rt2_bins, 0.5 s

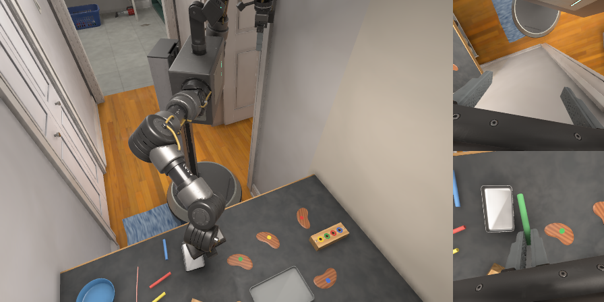R 224 -732 123, 1 23 -97, 80 59 14, 9. L 311 -16 510, 0 0 -100, 0 100 0, 110. Base. Camera 335 -1071 969, -10 68 -73, 99 15 0

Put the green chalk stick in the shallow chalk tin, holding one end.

0 87 112 86 148 172 100 237 128 128 128 128 128 128 0 128 128 128
